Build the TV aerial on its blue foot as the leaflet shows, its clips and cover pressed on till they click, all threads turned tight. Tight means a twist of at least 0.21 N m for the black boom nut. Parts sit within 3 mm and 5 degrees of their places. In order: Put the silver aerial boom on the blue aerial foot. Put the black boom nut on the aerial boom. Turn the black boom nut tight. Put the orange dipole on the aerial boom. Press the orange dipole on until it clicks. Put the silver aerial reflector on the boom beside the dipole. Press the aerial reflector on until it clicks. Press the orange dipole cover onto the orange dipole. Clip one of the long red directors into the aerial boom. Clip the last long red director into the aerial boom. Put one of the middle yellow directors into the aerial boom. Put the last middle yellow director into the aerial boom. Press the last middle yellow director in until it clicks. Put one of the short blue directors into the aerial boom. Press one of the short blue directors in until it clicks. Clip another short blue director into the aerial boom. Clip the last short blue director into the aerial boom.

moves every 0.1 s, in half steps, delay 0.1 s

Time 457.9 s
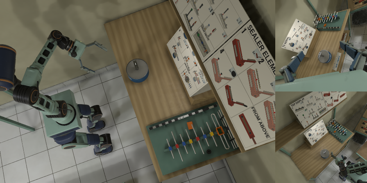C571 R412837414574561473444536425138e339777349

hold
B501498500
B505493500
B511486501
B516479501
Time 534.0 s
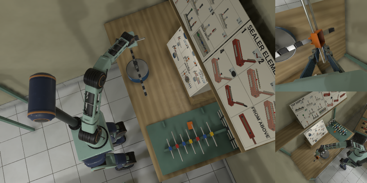C571 R455900478506590544476459588005e414803374

R500498500
R500488500
R500476500504500500500
R498478502512500503500
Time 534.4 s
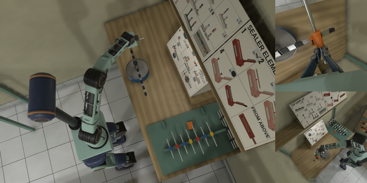C571 R455898478506590544476459588005e414802373

R498488502520500505500
R498496504528500508500
R498496504533498510500
R500498504535498510500
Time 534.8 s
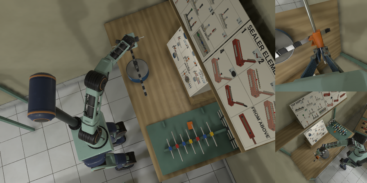C571 R454896479502582558478444580005e420798366

R500498504536498508500
R498500504534500508500
R498502504530500508500
R498504502528498508500
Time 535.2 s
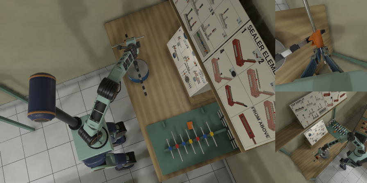C571 R453896480498565576482425564005e442803353

R500498502530498508500
R504488504530498508500
R504486504524498505500
R500494502516500505500e558588464
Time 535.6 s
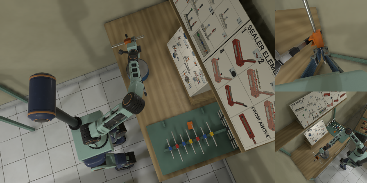C571 R454895480494549587486413548005e468825339

R498498502508500502500
hold
hold
hold
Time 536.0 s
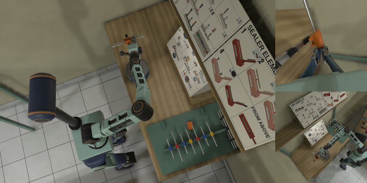C571 R454895480494544589487411543005e471831337

R500508500
R498514500
R498518500502500500500
R500518500
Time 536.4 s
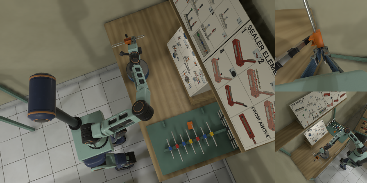C571 R453897480494544589487411543005e473835337

R500514500
R498512500
R498506500
hold
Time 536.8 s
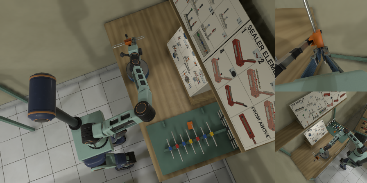C571 R454899480494544590487410543005e474838336

hold
R498500500500500502540
R498500500500500502540
R500500498500500500540
